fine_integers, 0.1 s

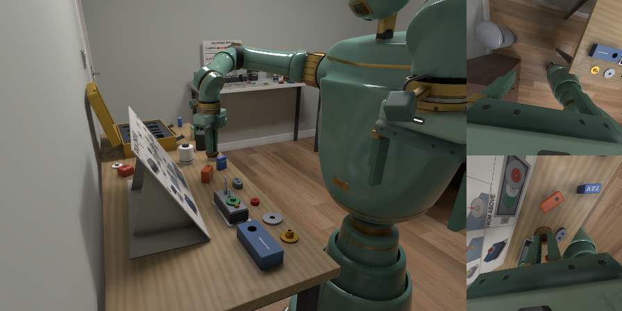R 445 -264 139, 0 0 -100, -82 -57 0, 12. L 369 349 274, 0 0 -100, 0 -100 0, 110. Base. Camera 715 573 476, -35 -86 -38, -92 38 -1
44547,-26431,13879,-27791,14585,79,1240,36871,34875,27438,31402,21,10,11000,0,0,0

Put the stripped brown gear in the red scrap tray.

44594,-26531,13822,-27776,14583,105,822,36926,34751,27460,31418,22,7,11000,607,-2075,19
